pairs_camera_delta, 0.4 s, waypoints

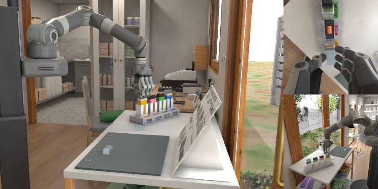R 1 -3 1603, 4 99 13, 66 7 -75, 27, tips 0 -26 175, 30 21 178, 0 24 178, -30 23 178. Base. Camera 438, 1 -99 -17

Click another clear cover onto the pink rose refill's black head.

position x=+0 y=+1 z=+0 grip=+10 thumb thumb_x=+0 thumb_y=-6 thumb_z=+0 index index_x=+0 index_y=+8 index_z=+0 middle middle_x=+0 middle_y=+5 middle_z=+0 ring ring_x=+0 ring_y=+6 ring_z=+0 | base forward=+0 left=+0 turn_left=+0.0
